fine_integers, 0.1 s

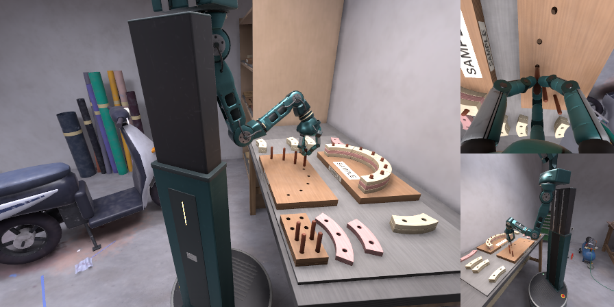R 330 -299 130, 0 0 -100, -9 100 0, 6, tips 0 -11 151, 9 5 151, -10 6 151. Base. Camera -622 -445 573, 79 44 -43, 47 -88 -5
33021,-29864,13035,1424,-31360,-70,575,0,-1101,15134,920,531,15136,-1030,595,15136,0,0,0

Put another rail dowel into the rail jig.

33023,-29871,11827,1421,-31368,-54,591,0,602,14136,-1186,-672,13635,1171,-706,13631,-9,3,2
